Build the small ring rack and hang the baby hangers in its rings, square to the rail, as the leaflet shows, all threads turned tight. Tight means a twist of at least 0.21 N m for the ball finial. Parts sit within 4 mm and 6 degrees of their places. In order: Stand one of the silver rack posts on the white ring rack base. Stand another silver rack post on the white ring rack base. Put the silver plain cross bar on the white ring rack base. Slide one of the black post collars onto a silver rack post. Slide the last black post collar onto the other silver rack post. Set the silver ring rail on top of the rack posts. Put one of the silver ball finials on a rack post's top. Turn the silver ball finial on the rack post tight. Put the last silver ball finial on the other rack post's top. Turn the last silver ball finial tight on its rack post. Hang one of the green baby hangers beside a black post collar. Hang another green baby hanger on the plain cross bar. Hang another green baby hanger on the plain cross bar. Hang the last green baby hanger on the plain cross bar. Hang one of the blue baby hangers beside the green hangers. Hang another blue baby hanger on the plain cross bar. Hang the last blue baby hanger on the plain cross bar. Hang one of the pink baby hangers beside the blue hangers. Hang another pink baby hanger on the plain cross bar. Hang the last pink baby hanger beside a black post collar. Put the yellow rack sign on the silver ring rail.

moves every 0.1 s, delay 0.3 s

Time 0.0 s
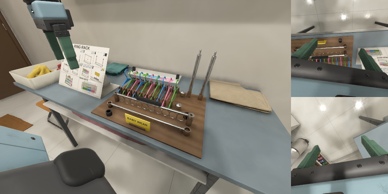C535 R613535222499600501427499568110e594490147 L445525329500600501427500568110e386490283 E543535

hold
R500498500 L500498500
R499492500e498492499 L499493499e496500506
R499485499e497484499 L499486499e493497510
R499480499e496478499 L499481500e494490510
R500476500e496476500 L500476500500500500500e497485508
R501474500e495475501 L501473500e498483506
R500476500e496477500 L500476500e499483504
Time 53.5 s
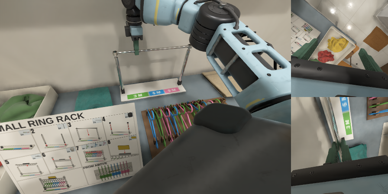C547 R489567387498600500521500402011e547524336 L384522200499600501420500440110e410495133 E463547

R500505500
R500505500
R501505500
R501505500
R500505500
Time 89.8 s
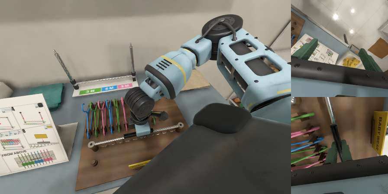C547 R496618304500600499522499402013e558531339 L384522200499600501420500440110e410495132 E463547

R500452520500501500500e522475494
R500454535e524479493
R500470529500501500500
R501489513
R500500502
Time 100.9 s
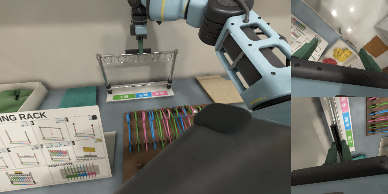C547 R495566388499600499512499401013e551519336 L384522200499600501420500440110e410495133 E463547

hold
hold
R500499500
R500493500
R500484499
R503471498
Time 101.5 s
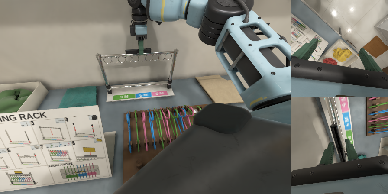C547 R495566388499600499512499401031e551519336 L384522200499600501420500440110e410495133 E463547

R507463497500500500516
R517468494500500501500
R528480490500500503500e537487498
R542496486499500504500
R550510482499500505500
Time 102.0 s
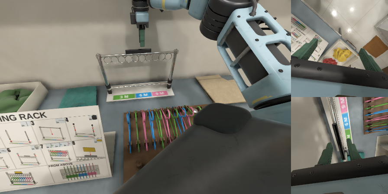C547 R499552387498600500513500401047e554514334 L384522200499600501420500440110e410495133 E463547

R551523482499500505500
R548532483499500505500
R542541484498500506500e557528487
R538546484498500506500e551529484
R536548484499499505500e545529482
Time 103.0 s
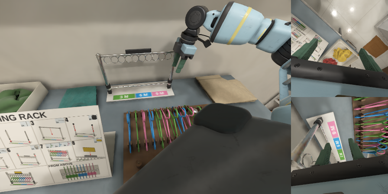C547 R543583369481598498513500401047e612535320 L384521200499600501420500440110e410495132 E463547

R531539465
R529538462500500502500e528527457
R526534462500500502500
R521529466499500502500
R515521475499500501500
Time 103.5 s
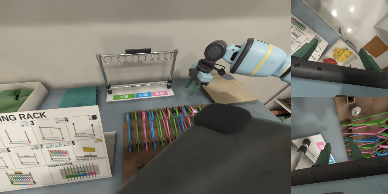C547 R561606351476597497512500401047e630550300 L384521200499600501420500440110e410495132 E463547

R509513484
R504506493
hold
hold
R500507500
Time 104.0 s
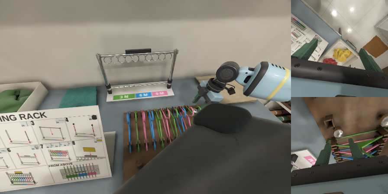C547 R568616339474597497512500401047e636556287 L384522200499600501420500440110e410495133 E463547

R501514500
R501522500e499502502
R500527500e498497506
R500525500e499491507
R500518500e499490507
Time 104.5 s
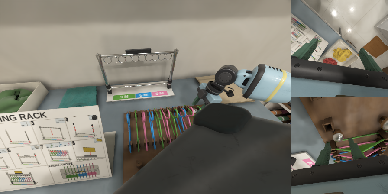C547 R568621339474597497512500401047e636555288 L384522200499600501420500440110e410495133 E463547

R500509500e499495504
Re500498501
hold
hold
R500500500500500500460
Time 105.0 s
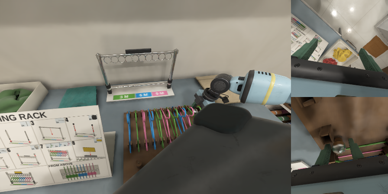C547 R568629339474597497512500401047e635552291 L384521200499600501420500440110e410495133 E463547

R500500500500500500460
R500500500500500500460
R500500500500500500490
R500499500500500500490
R500492500500500500490
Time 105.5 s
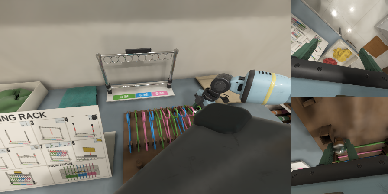C547 R568629339474597497512500401031e635552291 L384521200499600501420500440110e410495133 E463547

R500483501
R500470504500499500500
R501460511500497500500
R501457525500493500500
R501459540500490500500
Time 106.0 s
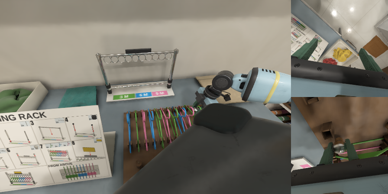C547 R568622340474597497513500401031e636552289 L384521200499600501420500440110e410495133 E463547

R500463550500488500500
R499467554500486499500
R497466554500485499500
R495463551500485500500
R493458547501485500500e465479537
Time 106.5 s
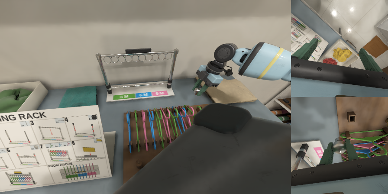C547 R569601361475596492532500405031e628546304 L384521200499600501420500440110e410495132 E463547

R491454542501485500500e462475534 Le500498499
R490449535501485499500e460474530
R488446529501486499500e458472526
R479451522501488499500
R469459517501489499500
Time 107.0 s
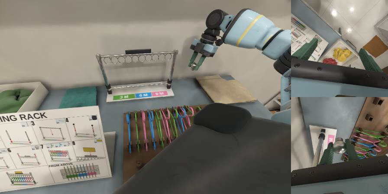C547 R564578385478596485557501418031e608535323 L384522200499600501420500440110e410495132 E463547

R459474511500490499500
R454485506500492500500
R464493502500495500500
R478497500
R490499500500499500500
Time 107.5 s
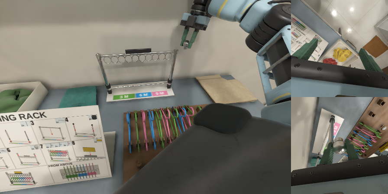C547 R546559393481596481573501431031e585523333 L384521200499600501420500440110e410495133 E463547

hold
hold
hold
hold
hold
hold
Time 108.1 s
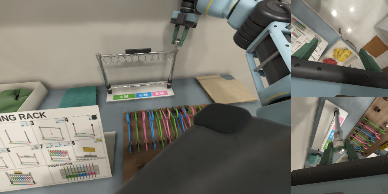C547 R540558393482596481574501433031e580523335 L384521200499600501420500440110e410495133 E463547

R501500500
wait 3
R500501500
R499503500500501500500
R499504501
R500504501
R500505500
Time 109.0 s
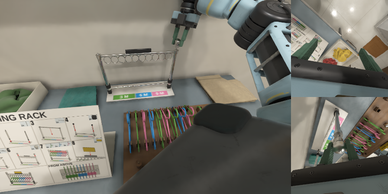C547 R540559393482596481574501433031e581523335 L384521200499600501420500440110e410495133 E463547

R500505500
R500505500
R500500500
hold
hold
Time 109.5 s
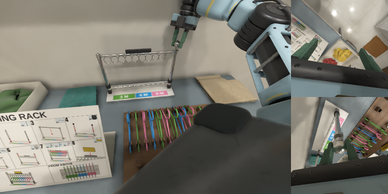C547 R540560393481596481574501433031e581524335 L384521200499600501420500440110e410495133 E463547

hold
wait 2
R500494500
R500487500
R500484500
R501486499
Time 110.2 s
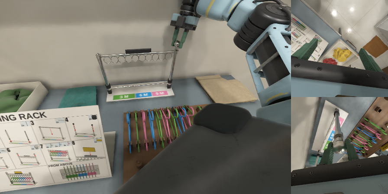C547 R540560393482596481574501433031e581524335 L384521200499600501420500440110e410495133 E463547

R500491499
R500497500
hold
hold
hold
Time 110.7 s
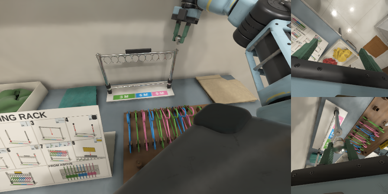C547 R541554393482596481574501433031e579521335 L384521200499600501420500440110e410495133 E463547

hold
hold
R499500500
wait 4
R499499499
R499501499
R499503499
R500505500
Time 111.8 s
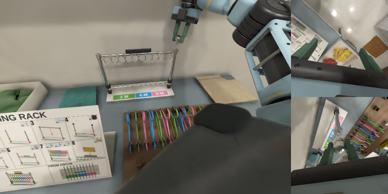C547 R540554393482596481574501433031e579521335 L384521200499600501420500440110e410495133 E463547

R500505500
R500505500
R500505500
R500505500
R500505500
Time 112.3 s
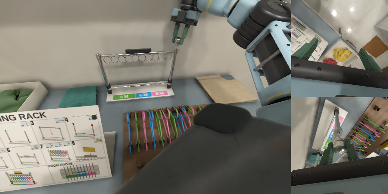C547 R540556393482596481574501433031e580523335 L384521200499600501420500440110e410495133 E463547

R500505500
R500505500
R500505500
R500505500
R500505500
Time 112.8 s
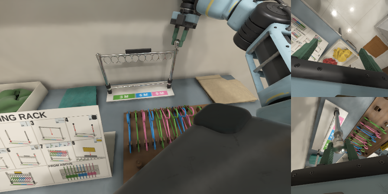C547 R540559393482596481574501433031e581524335 L384521200499600501420500440110e410495133 E463547

R500505500
R500500500
hold
hold
hold
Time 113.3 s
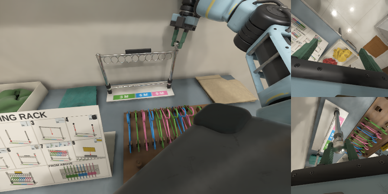C547 R540560393482596481574501433031e581525335 L384521200499600501420500440110e410495133 E463547

hold
hold
R500494500
R500487500
R500484500
R500486499
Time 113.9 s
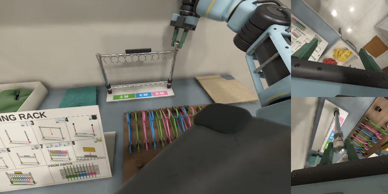C547 R540559393482596481574501433031e581524335 L384521200499600501420500440110e410495132 E463547

R500492500
R500497500
hold
hold
R500500500501500500500
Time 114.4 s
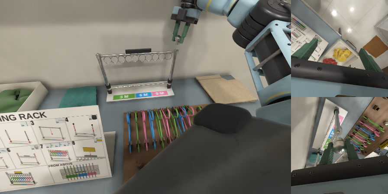C547 R540554392482596481574501433031e579522335 L384521200499600501420500440110e410495133 E463547

R501500501501500499500
R501501502501500499500
R500503501
R500505500
R500505500
R500505500
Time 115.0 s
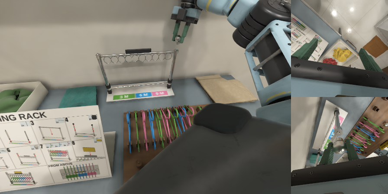C547 R540554393483597482574501433031e579522335 L384521200499600501420500440110e410495133 E463547

R500505500
R501505500
R500505500
R500505500
R500505500
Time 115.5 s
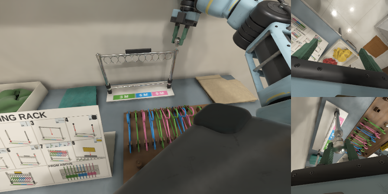C547 R540557393483597482574501433031e581524335 L384521200499600501420500440110e410495133 E463547

R500505500
R500505500
R500505500
R500505500
R500500500
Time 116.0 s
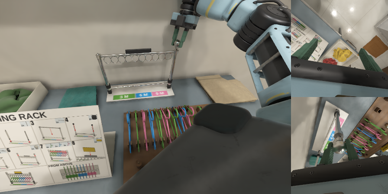C547 R540560393483597482574501433031e582525335 L384521200499600501420500440110e410495133 E463547

hold
hold
hold
hold
hold
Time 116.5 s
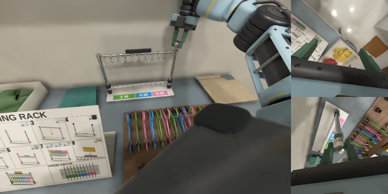C547 R540560393483597482574501433031e582525335 L384521200499600501420500440110e410495132 E463547

R500493500
R500487500
R500484500
R500485499
R500490500
hold
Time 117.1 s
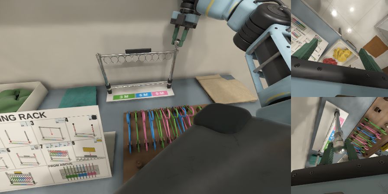C547 R540557393483597482574501433031e580523335 L384521200499600501420500440110e410495133 E463547

R500500500
hold
R500500500
R501500502
R503500503
R502502502
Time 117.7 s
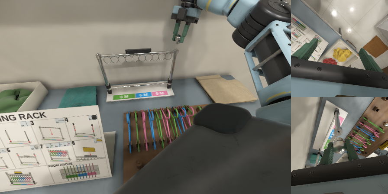C547 R540554393483597482574501433031e579522335 L384521200499600501420500440110e410495133 E463547

R501504501
R500505500
R500505500
R500505500
R500506500
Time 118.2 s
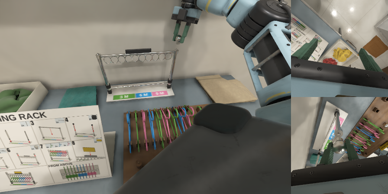C547 R541555394483597482574501433031e579523335 L384521200499600501420500440110e410495133 E463547

R500506500
R500505500
R500505500
R500505500
R500505500
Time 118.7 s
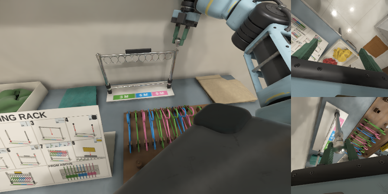C547 R541558394483597482574501433031e580525335 L384521200499600501420500440110e410495133 E463547

R500505500
R500505500
R500500500
hold
hold
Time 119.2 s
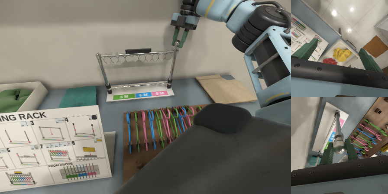C547 R541560394482597482574501432031e581526335 L384521200499600501420500440110e410495133 E463547

hold
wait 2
R500499500
R500493500
R500487500
R500484499
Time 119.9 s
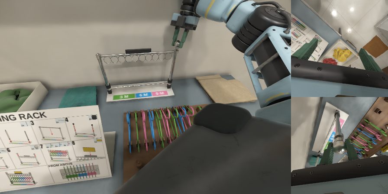C547 R541560394483597482574501433031e581526335 L384521200499600501420500440110e410495133 E463547

R500485499
R500491500
hold
R500499500
hold
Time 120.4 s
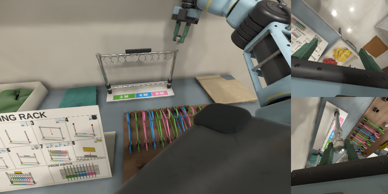C547 R541554394483597482574501433031e579523335 L384521200499600501420500440110e410495133 E463547

hold
R500500500
R499501500
R499502499
R499504499
R500505500
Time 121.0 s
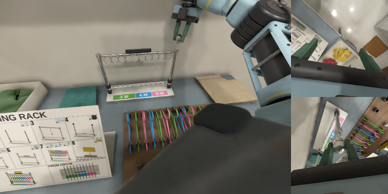C547 R541554394483597482574501433031e578523335 L384521200499600501420500440110e410495133 E463547

R500505500
R500505500
R500505500
R500505500
R500505500
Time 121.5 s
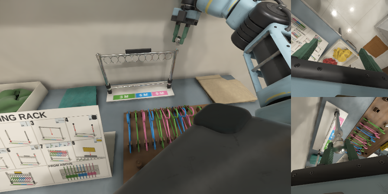C547 R541556393483597482574501433031e580524335 L384521200499600501420500440110e410495133 E463547

R500505500
R500505500
R500505500
R500505500
R500505500
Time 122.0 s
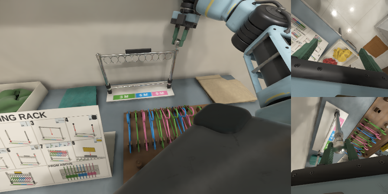C547 R541559393483597482574501433031e581526335 L384521200499600501420500440110e410495133 E463547

R500505500
R500505500
R500504500
R500500500
hold
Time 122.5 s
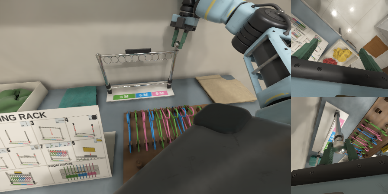C547 R541561393483597482574501433031e581527335 L384521200499600501420500440110e410495133 E463547

hold
hold
hold
hold
R500500500500500500513
hold
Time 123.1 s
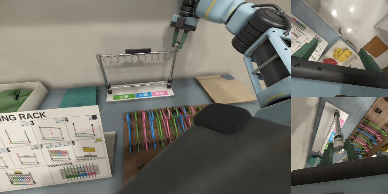C547 R541561393483597482574501433031e582527335 L384521200499600501420500440110e410495133 E463547

hold
hold
R500500500501500500500
R500500501503500498500
R501500501505500496500
R501500501508500493500
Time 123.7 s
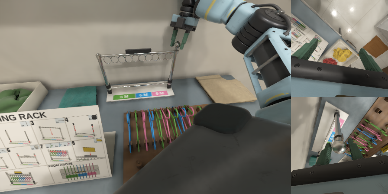C547 R541561393483597482574501433044e582527335 L384521200499600501420500440110e410495133 E463547

R502500501511500490500
R501500501509500491500
R501500501506500494500
hold
R500500500501500499500
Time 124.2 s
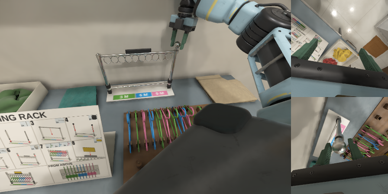C547 R541561394495600496574501433044e585526334 L384521200499600501420500440110e410495133 E463547

R500500500
R500500500500500500484
hold
hold
hold
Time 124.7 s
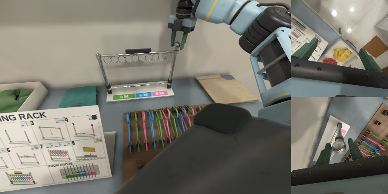C547 R541561394499600500574501433044e586526334 L384521200499600501420500440110e410495133 E463547

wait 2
R500500500500523500500
R500500500500546500500e501497498
R500500500500555500500
R500500500500555500500
R500500500500555500500
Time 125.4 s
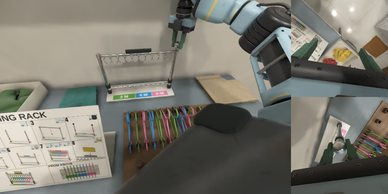C547 R541561394499600500556500417032e586526334 L384521200499600501420500440110e410495133 E463547

R500500500500556500500e501499499
R500500500500555500500
R500500500501555500500
R500500500501556500500e501498499
R500500500500556500500
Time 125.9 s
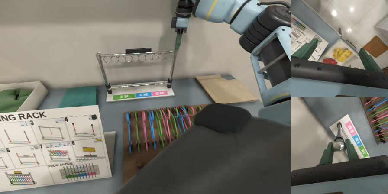C547 R541562394499600499458499409032e586526334 L384521200499600501420500440110e410495132 E463547

R500501500500555500500
R500501500500555500500e501499499
R501501500500556500500
R500501500500556500500
R500501500500555500500e501499499
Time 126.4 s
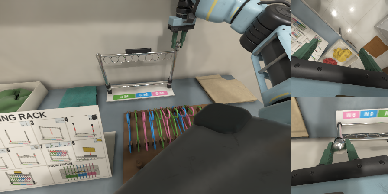C547 R541561394499600500401499489032e586525333 L384521200499600501420500440110e410494133 E463547

R500501500500555500500
R500501500500555500500
R500501500500556500500e500497499
R500501500500556500500
R500501500500556500500
